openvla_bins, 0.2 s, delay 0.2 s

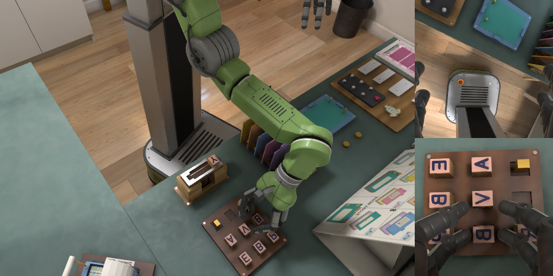R 119 206 794, -39 75 54, -60 -65 47, 31, tips 18 -23 147, 18 24 147, -18 24 147, -18 -24 147. L 328 -361 944, 10 82 57, -47 54 -70, 126, tips 18 74 147, 18 -74 147, -18 -74 147, -18 74 147. Base. Camera 805, 1 -59 -81

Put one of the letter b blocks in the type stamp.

128 128 128 128 128 128 29 128 131 128 128 125 128 128 126 128 128 130 128 128 128 128 128 128 128 255 128 128 128 128 128 128 128 128 128 128 128 128 128 128 128
